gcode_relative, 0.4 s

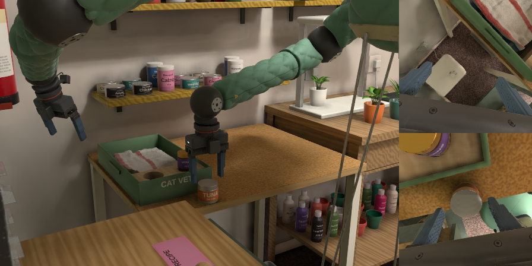R 516 198 75, 0 0 -100, -23 -97 0, 75. L 847 444 177, 11 -32 -94, -95 -32 0, 110. Base. Camera -326 964 551, 72 -63 -30, -66 -75 -1

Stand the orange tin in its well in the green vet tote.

T1 G91 G1 X0.1 Y-1.0 Z-25.4
T2 G91 G1 X0.0 Y0.0 Z0.0 A0.0 B0.0 C0.0 S110.0
